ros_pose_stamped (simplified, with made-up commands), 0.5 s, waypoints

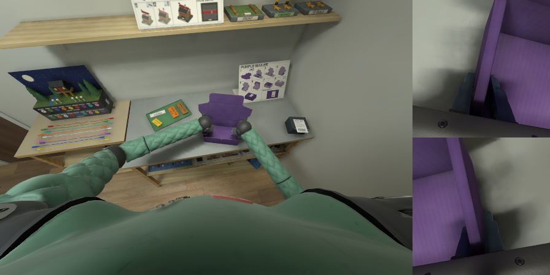R 655 -255 20, 33 -6 -94, -16 -99 0, 9. L 694 -24 27, 34 -7 -94, -16 -99 1, 22. Base. Camera 129 -4 888, 51 -2 -86, -3 -100 0
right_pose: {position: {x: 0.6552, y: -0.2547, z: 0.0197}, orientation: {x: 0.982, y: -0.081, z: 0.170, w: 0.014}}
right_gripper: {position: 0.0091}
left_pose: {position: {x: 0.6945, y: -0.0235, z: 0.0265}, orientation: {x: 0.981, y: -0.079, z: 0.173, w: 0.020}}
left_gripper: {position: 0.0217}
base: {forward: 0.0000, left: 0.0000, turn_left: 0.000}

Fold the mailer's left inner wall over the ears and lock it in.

right_pose: {position: {x: 0.6553, y: -0.2564, z: 0.0183}, orientation: {x: 0.981, y: -0.081, z: 0.175, w: 0.018}}
right_gripper: {position: 0.0000}
left_pose: {position: {x: 0.6952, y: -0.0197, z: 0.0236}, orientation: {x: 0.982, y: -0.080, z: 0.173, w: 0.013}}
left_gripper: {position: 0.0005}
base: {forward: 0.0000, left: 0.0001, turn_left: 0.000}
